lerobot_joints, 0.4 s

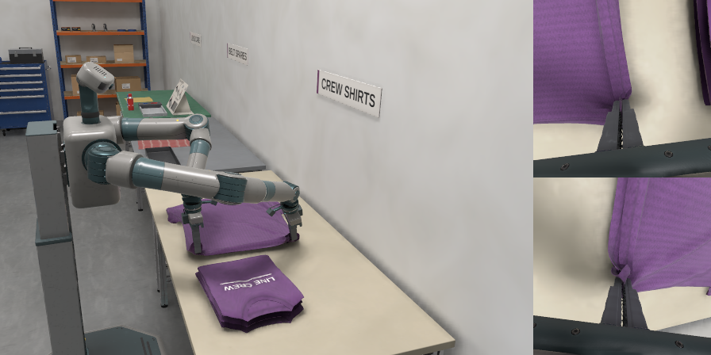R joints 83 35 -104 69 -80 48 -144, 792 -222 843, 26 32 -91, 5 94 35, 4. L joints 95 -17 -115 101 -94 65 115, 391 -196 842, 7 0 -100, -6 -100 -1, 3. Torso joints 720. Base. Camera -24 -1908 1750, 36 87 -33, 93 -37 1
{"right_j1.pos": 83.4, "right_j2.pos": 34.7, "right_j3.pos": -103.5, "right_j4.pos": 68.8, "right_j5.pos": -80.3, "right_j6.pos": 48.4, "right_j7.pos": -144.2, "right_grip.pos": 3, "left_j1.pos": 95.0, "left_j2.pos": -16.6, "left_j3.pos": -115.4, "left_j4.pos": 100.7, "left_j5.pos": -94.3, "left_j6.pos": 64.7, "left_j7.pos": 114.7, "left_grip.pos": 2, "t1.pos": 720.4, "forward.pos": 0.0, "left.pos": 0.0, "turn_left.pos": 0.0}

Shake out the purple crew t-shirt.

{"right_j1.pos": 82.1, "right_j2.pos": 34.4, "right_j3.pos": -103.4, "right_j4.pos": 67.8, "right_j5.pos": -80.6, "right_j6.pos": 47.4, "right_j7.pos": -144.9, "right_grip.pos": 4, "left_j1.pos": 91.1, "left_j2.pos": -16.0, "left_j3.pos": -114.6, "left_j4.pos": 99.7, "left_j5.pos": -97.3, "left_j6.pos": 67.2, "left_j7.pos": 114.5, "left_grip.pos": 4, "t1.pos": 723.1, "forward.pos": -0.1, "left.pos": -0.1, "turn_left.pos": 0.0}
